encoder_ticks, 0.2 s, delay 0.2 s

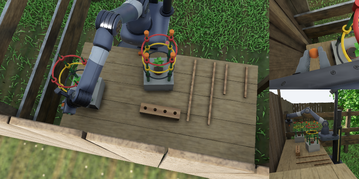R joints 10 57 44 -41 73 -96, 675 -252 988, 5 -64 -76, -100 -9 1, 22. Torso joints 469. Base. Camera 898 245 2087, -31 -14 -94, -20 98 -8
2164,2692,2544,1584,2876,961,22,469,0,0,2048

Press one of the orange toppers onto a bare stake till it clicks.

2205,2533,2650,1623,2798,777,0,469,0,0,2048
